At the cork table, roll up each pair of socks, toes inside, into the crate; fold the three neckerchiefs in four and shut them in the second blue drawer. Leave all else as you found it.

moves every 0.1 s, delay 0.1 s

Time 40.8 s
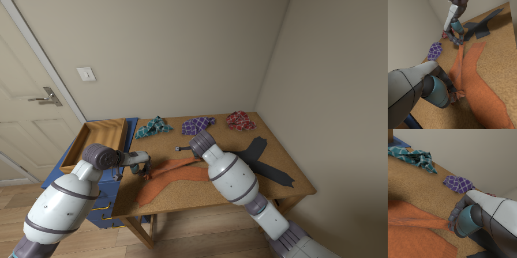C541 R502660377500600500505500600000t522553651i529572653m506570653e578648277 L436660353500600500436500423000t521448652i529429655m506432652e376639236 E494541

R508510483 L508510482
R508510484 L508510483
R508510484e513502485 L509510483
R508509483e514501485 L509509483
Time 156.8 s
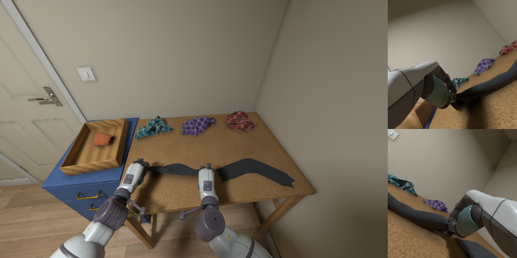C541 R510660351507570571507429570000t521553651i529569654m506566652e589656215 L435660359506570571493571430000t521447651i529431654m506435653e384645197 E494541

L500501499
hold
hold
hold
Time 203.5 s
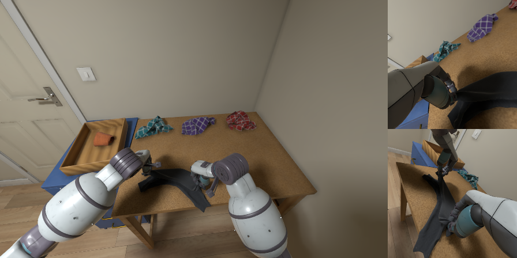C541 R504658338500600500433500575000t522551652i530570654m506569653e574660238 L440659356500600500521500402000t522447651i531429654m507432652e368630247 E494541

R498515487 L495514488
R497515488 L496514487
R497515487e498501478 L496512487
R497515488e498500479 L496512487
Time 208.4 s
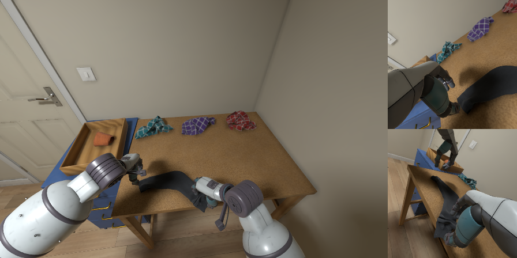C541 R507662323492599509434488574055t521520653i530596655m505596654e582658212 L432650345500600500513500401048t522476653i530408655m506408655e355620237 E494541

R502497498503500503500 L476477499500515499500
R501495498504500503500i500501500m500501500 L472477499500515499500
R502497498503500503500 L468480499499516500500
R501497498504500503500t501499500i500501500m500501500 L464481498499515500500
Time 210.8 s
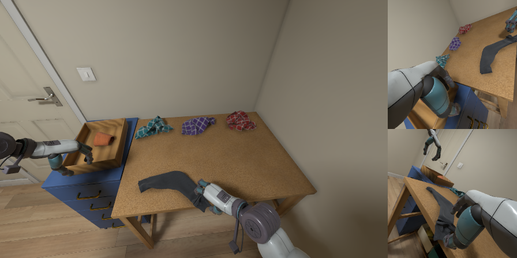C541 R509660320473592530439460568067t521514653i530602655m505602654e591650190 L379628342501600500444500417050t522477653i530407655m506407655e326558216 E494541

R502505496503500503500 L500500500500501500500
R502505496503500503500t500498500i500501500m500501500
R502506497503500503500t500497500i500502500m500502500
R502506497503500503500
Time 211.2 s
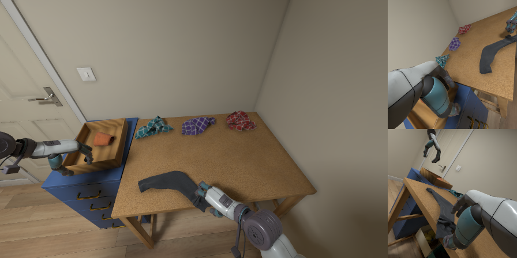C541 R510662319470589534441455567070t521513653i530603655m505603654e594647186 L379628342500600500443501418050t522477653i530407655m506407655e326558216 E494541

R501506498504501503500
R501507497504501503500
R501507498
R501506500501500501500
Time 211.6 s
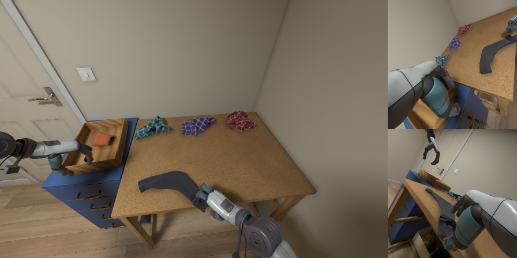C541 R510665318466586538443449565074t521511653i530605655m505605654e597644182 L379628342501600500443500418050t522477653i530407655m506407655e326558216 E494541

R500506501
R499507500e500500499
R499506500e499500499
R499506500
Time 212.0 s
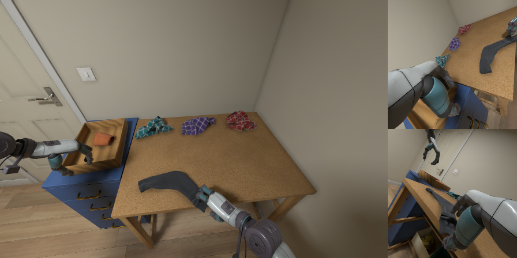C541 R510667318466585539444448564074t521511653i530605655m505605654e598644182 L379628342500600500443500418050t522477653i530407655m506407655e326558216 E494541

R499505501 L500500500
R499506501
R499506501
R499506501
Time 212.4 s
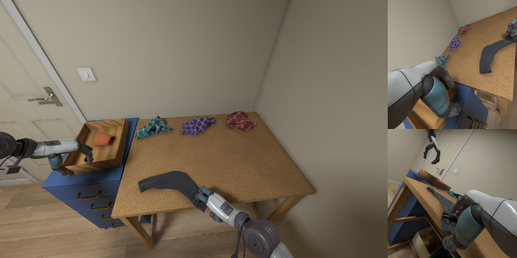C541 R510670318466585539444448564074t521511653i530605655m505605654e598644182 L379628343501600500443500418050t522477653i530407655m506407655e326559216 E494541

R499506502
R498503503
R497501504
R496500505
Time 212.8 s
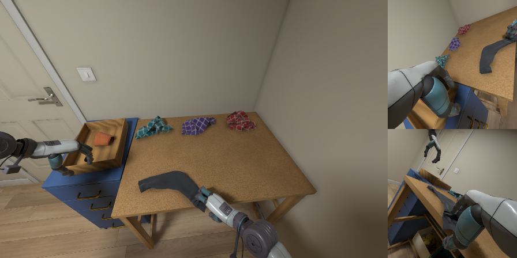C541 R509672319466585539444448564074t521511653i530605655m505605654e598644183 L379628343500600500443500418050t522477653i530407655m506407655e326559216 E494541

R496501505
R496500504
R496500504
R496500504
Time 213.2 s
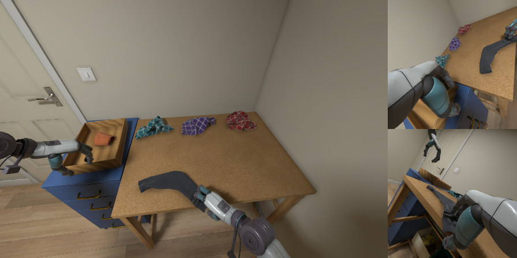C541 R508672321466586539444448564074t521511653i530605655m505605654e596646185 L379628343500600500443500418050t522477653i530407655m506407655e326559216 E494541

Re496503502
hold
hold
R500499500
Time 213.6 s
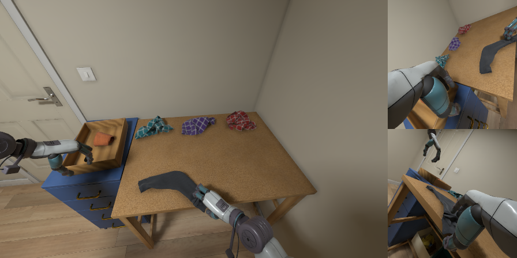C541 R507672322466586539444448564074t521511653i530605655m505605654e594647185 L379628342501600500443500418050t522477653i530407655m506407655e326558216 E494541

hold
Rt500501500i500499500m500499500
R499499502498499498500
R497498503495499495500t500502500
R497497505492500493500t500503500i500499500
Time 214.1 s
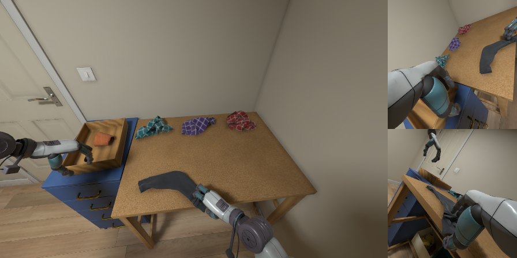C541 R507672322466586538443449565073t521511653i530604655m505604654e594647186 L379628342500600500443500418050t522477653i530407655m506407655e326558216 E494541

R497498504491500493500t500507500i499496500m501498500
R497497505491500492500t500502500i500498500e478513517
R497497504492500492500t500504500i500497500
R497497504492500492500t500499500i500499500
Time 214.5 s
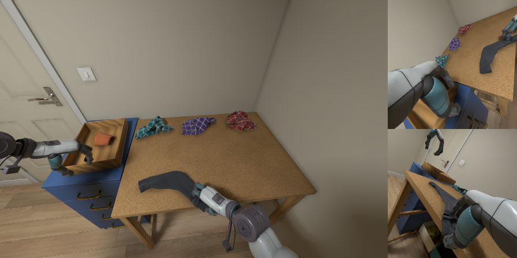C541 R506671323475593528438463569066t521516653i530601655m506603654e586652192 L379628342501600500443500418050t522477653i530407655m506407655e326559216 E494541

R497499504491500493500t500502500i500497500m500496500
R496498504491500493500t500502500i500498500m500499500
R496498504491500493500t500508500i500495500m500497500
R497499503493500493500t500501500i500498500
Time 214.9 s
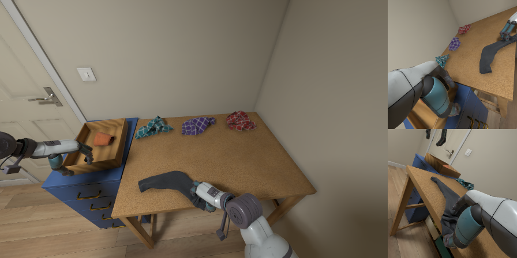C541 R505671324485597516435478573062t521517653i530599655m506600654e580657202 L379628343500600500443500418050t522477653i530407655m506407655e326559216 E494541

R498499503494500494500t500503500i500496500m500495500
R499500501496500496500t500503500i500496500m500495500
R500499501498500498500i500495500m500495500
R500500500499500499500t500504500i500495500m499495500
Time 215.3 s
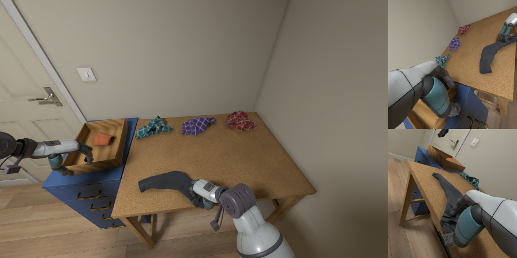C541 R504670325493599508434489574055t521521653i530595655m506597654e577659210 L379628343500600500443500418050t522477653i530407655m506407655e326559216 E494541

R500500500t500504500i500495500m499495500
Ri500495500m500495500
R500501500499500500500t500504500i500495500m500495500
Rt500504500i500494500m500495500
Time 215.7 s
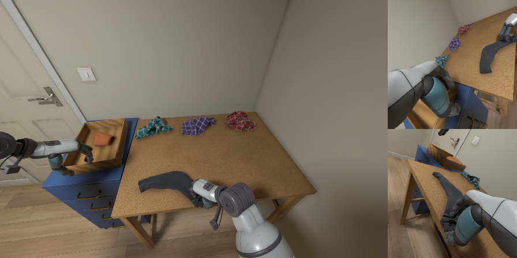C541 R504671325494600507434490574044t522525653i530589655m506591654e577659210 L379628343500600500443500418050t522477653i530407655m506407655e326559216 E494541

Rt500505500i500495500m500495500
Rt500504500i500494500m500495500
R500500500500500499500t500505500i500495500m500495500
R500501500499500499500t500504500i500494500m500495500
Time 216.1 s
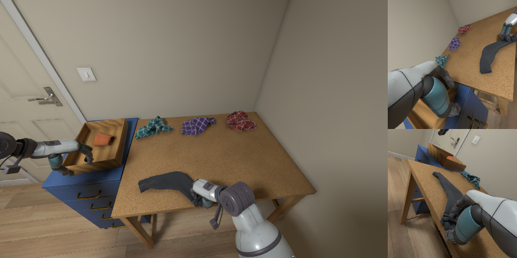C541 R504671325494600506434491575034t522530653i530583655m506586655e577659211 L379628343501600500443500418050t522477653i530407655m506407655e326559216 E494541

Rt500505500i500495500m500495500
Rt500505500i500494500m500494500
Rt500505500i500494500m500494500
R500501499499500499500t499505500i500493500m500494500
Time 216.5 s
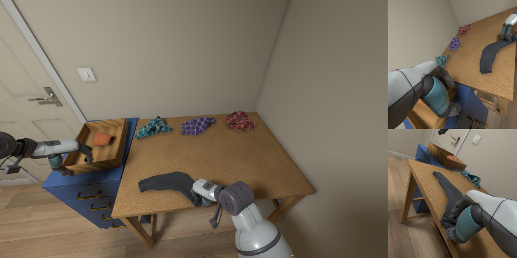C541 R504671325494600506434492575024t522535653i530578655m506580655e576659212 L379628343501600500443500418050t522477653i530407655m506407655e326559216 E494541

Rt499505500i500494499m500494500
Rt500505500i500491499m500494500
R500502500t500506500i500491499m500493499
Rt500506499m500493499
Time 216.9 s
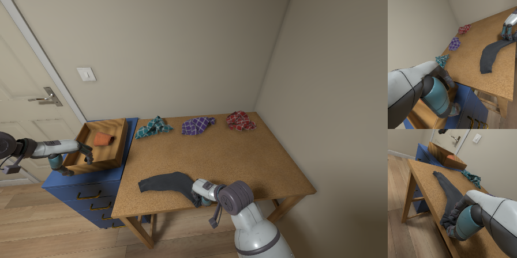C541 R504670325495600505434493575013t521540654i530572655m506575655e576659212 L379628343501600500443500418050t522477653i530407655m506407655e326559216 E494541

Rt500506499m500493499
Rt500507499i500497498m500494499
Rt500502499m500494499
Rt500505499i500493498m501498499
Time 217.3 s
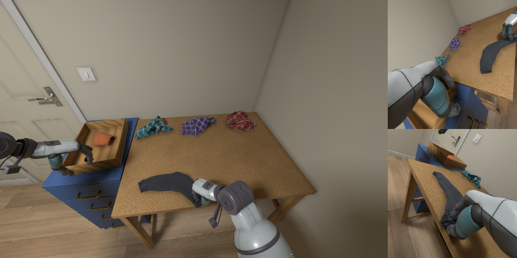C541 R504670325495600505434493575006t521542654i530569656m505569655e576659212 L379628343501600500443500418050t522477653i530407655m506407655e326559216 E494541

Rt501512496i499487497m501496498
Rt502522493i499482494m501493496
Rt503528489i498478491m500491495
Rt503527490
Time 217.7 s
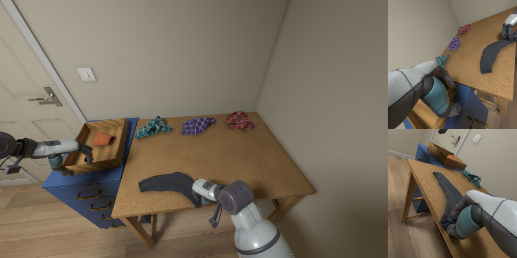C541 R504670325495600505434493575003t521544653i530568656m506567654e576659212 L379628343501600500443500418050t522477653i530407655m506407655e326559216 E494541

hold
Rm501493497
Rt505527490
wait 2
R500498501497500498500
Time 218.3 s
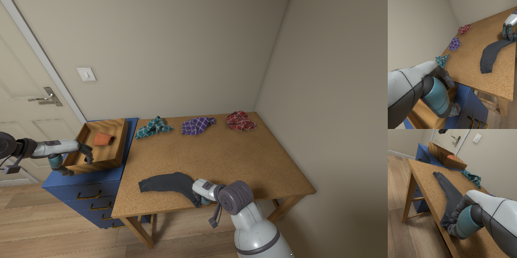C541 R504671325495600505434493575002t519544653i525567655m506565654e576659212 L379628343501600500443500418050t522477653i530407655m506407655e326559216 E494541

R499493502495500495500
R498489504493500493500
R497487505492500493500e497503541
R496488507491500492500e505500549
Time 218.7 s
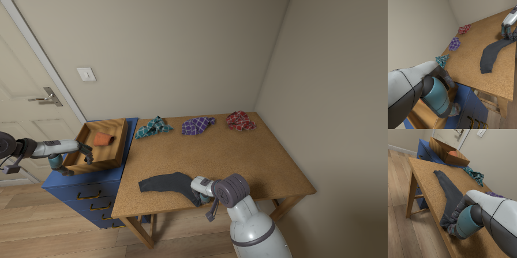C541 R504668326502600498434503575002t519544653i525567655m506565653e574660219 L379628343500600500443500418050t522477653i530407655m506407655e326559216 E494541

R496490508491500492500e501498549
R495492509491500492500
R492494510491500492500t505528490
R490494511491500492500i504479492e490496546
